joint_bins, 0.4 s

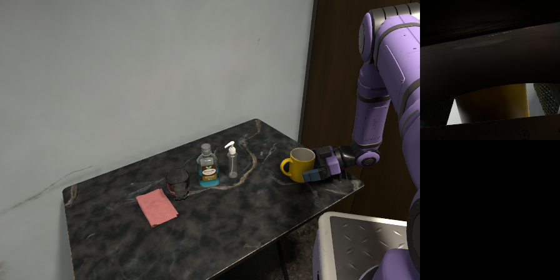R joints 89 75 -8 91 79 81 12, 353 -646 45, 93 13 -33, -14 99 -1, 94. Camera 427 132 643, 26 -80 -54, -96 -26 -8

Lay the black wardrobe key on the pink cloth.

127 107 121 143 124 134 131 255
